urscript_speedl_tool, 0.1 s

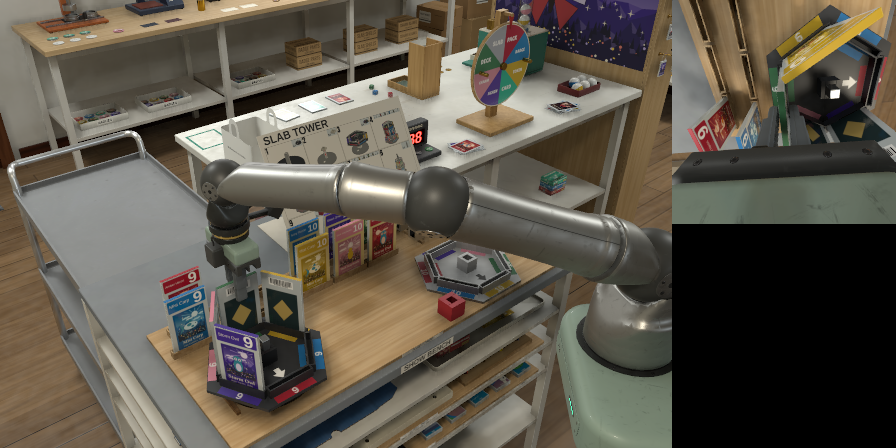R -195 724 936, 0 100 0, 60 0 -80, 13. Base. Camera 1741, -1 53 85, 100 2 0

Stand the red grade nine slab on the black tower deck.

speedl(in_tool([0.000, 0.000, 0.000, 0.00, 0.00, 0.00]), a=5)
rq_move(226)
set_base([0.000, 0.000, 0.00])
